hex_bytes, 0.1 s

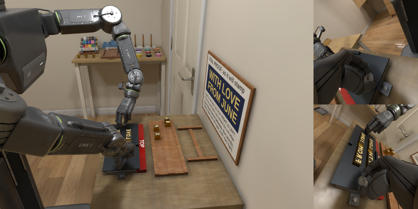R -118 522 563, 1 100 1, 22 -1 98, 18, tips 12 25 103, 20 56 105, 4 55 105, -8 36 47, -18 35 43. L -143 520 804, -2 100 -4, 42 4 91, 19, tips 15 -23 104, 19 -54 104, 5 -54 105, -8 -36 47, -18 -35 43. Base. Camera 555, 0 47 88, 100 0 0

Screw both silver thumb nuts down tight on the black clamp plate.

8018038087FC7F6999F5C80080080080080080080080080080080080080080080080080080080081CA39F5C800800800800800800800800800800800800800800800800800800
